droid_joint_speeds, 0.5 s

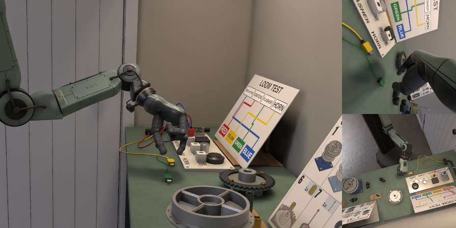R joints 5 6 104 -42 -79 1, 557 -199 88, -24 -58 -78, 93 -38 0, 15, tips 20 33 148, 21 80 150, 8 53 89, -13 48 79. Torso joints 707. Base. Camera -59 -1164 431, 52 83 -20, 85 -52 5

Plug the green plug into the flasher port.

[-0.02, -0.06, -0.19, -0.20, 0.15, 0.13, 0.88, 0.000, 0.000, 0.000, 0.000, 0.000, 0.000, 0.000, 0.000, 0.000, 0.000, 0.000, 0.000, 0.000, 0.000, 0.000, 0.000]
